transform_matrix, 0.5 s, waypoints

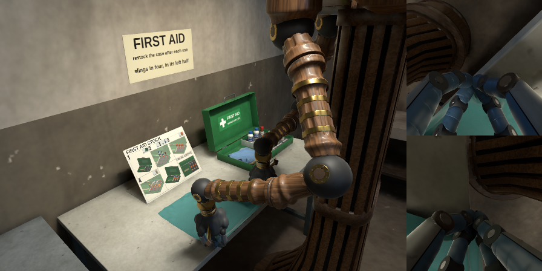R 221 79 861, -1 -7 -100, -59 80 -5, 2, tips 0 -9 180, 6 3 182, -3 12 184, -11 -3 184. L 251 438 858, -3 -21 -98, 24 95 -21, 0, tips 0 9 178, 13 -2 179, 2 -10 179, -12 3 177. Base. Camera -231 1122 1678, 56 -73 -40, -81 -59 -5
right matrix: -0.807 -0.591 -0.010 0.221 -0.589 0.805 -0.071 0.079 0.050 -0.051 -0.997 0.861; gripper: 0.002; thumb: 0.000 -0.009 0.180; index: 0.006 0.003 0.182; middle: -0.003 0.012 0.184; ring: -0.011 -0.003 0.184
left matrix: -0.971 0.239 -0.028 0.251 0.239 0.948 -0.212 0.438 -0.024 -0.212 -0.977 0.858; gripper: 0.000; thumb: 0.000 0.009 0.178; index: 0.013 -0.002 0.179; middle: 0.002 -0.010 0.179; ring: -0.012 0.003 0.177
base: 0.000 0.000 0.000

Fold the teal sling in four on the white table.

right matrix: -0.807 -0.591 -0.010 0.221 -0.589 0.805 -0.064 0.078 0.046 -0.045 -0.998 0.861; gripper: 0.056; thumb: 0.000 -0.038 0.179; index: 0.040 0.000 0.178; middle: 0.000 0.040 0.178; ring: -0.040 0.001 0.179
left matrix: -0.971 0.239 -0.027 0.251 0.239 0.948 -0.209 0.435 -0.024 -0.210 -0.977 0.858; gripper: 0.054; thumb: 0.000 0.038 0.178; index: 0.039 0.000 0.179; middle: 0.000 -0.037 0.178; ring: -0.038 0.000 0.179
